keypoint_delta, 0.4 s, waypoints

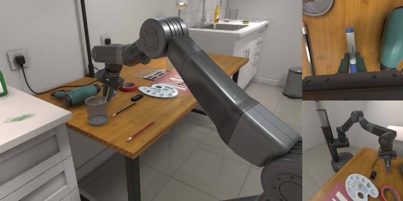R -210 416 939, -29 95 15, -85 -33 42, 16. Camera 457, 0 42 91, 100 1 0

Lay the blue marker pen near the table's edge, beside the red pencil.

R650483456503500500512505502
